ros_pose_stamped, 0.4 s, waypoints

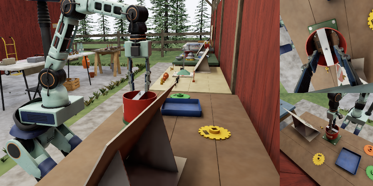R 520 -100 199, 1 0 -100, 100 0 1, 50. Base. Camera 762 -947 417, -26 93 -27, 96 27 -2
pose: {position: {x: 0.5205, y: -0.0999, z: 0.1990}, orientation: {x: 0.708, y: 0.706, z: 0.002, w: 0.003}}
gripper: {position: 0.0500}
base: {forward: 0.0000, left: 0.0000, turn_left: 0.000}

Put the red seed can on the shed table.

pose: {position: {x: 0.5201, y: -0.0996, z: 0.1696}, orientation: {x: 0.708, y: 0.707, z: 0.002, w: 0.003}}
base: {forward: 0.0001, left: 0.0000, turn_left: 0.000}
